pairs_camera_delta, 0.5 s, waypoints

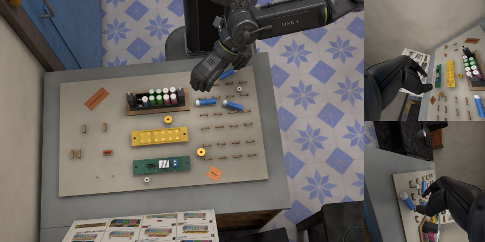R 159 -182 1416, -43 53 73, 48 82 -31, 13, tips 12 21 104, 13 57 105, 6 36 62, -8 34 55, -18 32 50. L 53 -97 1202, -5 50 86, 80 -50 33, 11, tips 13 -23 105, 13 -56 106, 5 -37 62, -8 -34 55, -18 -33 50. Base. Camera 1364, -6 -32 -95

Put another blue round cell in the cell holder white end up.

R: position x=+14 y=+0 z=+16 rotation rx=+0.0 ry=-0.6 rz=-0.1 grip=-1 thumb thumb_x=+0 thumb_y=+0 thumb_z=+0 index index_x=+0 index_y=+0 index_z=+0 middle middle_x=+0 middle_y=+0 middle_z=-1 ring ring_x=+0 ring_y=+0 ring_z=+0 little little_x=+0 little_y=+1 little_z=-1 | L: position x=-1 y=+0 z=+0 rotation rx=+0.0 ry=+0.1 rz=+0.0 grip=+1 thumb thumb_x=+0 thumb_y=+0 thumb_z=+0 index index_x=+0 index_y=+0 index_z=+0 middle middle_x=+0 middle_y=+0 middle_z=+0 ring ring_x=+0 ring_y=+0 ring_z=+0 little little_x=+0 little_y=+0 little_z=+0 | base forward=+0 left=+0 turn_left=+0.0
